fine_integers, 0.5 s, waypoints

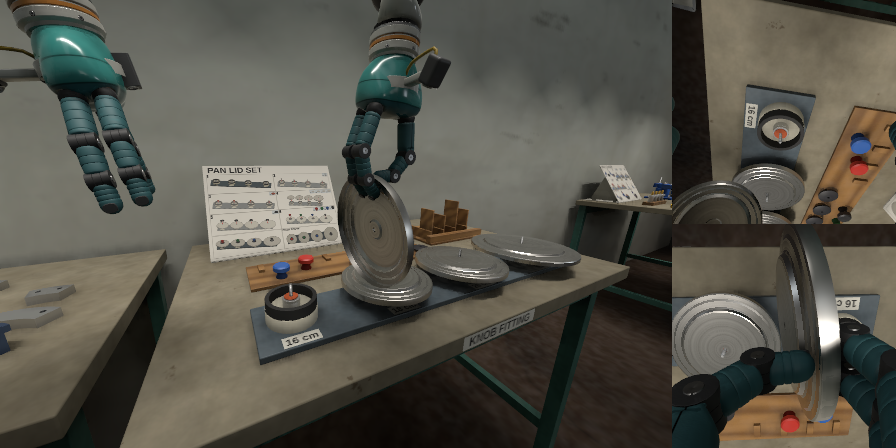R 469 -229 235, 0 5 -100, -6 100 5, 0, tips 0 8 130, 12 22 149, -12 22 149. L 541 59 235, 1 -20 -98, 99 13 -1, 126, tips 0 75 145, 12 -74 147, -12 -74 147. Base. Head -24 14. Camera 193 -38 261, 89 -39 -24, -40 -92 0
46881,-22867,23466,1009,-31361,-761,0,0,771,12958,1152,2207,14896,-1151,2175,14867,54129,5861,23519,19686,22510,-2145,12610,0,7485,14537,1151,-7369,14695,-1151,-7419,14671,0,0,0,-4152,2408

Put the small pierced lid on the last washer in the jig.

48755,-19202,23369,8875,-30657,3218,0,0,1459,12422,1151,1321,14669,-1152,1179,14593,54141,5901,23502,19685,22510,-2153,12610,0,7539,14550,1151,-7361,14701,-1152,-7387,14645,4,-3,0,-4137,2413
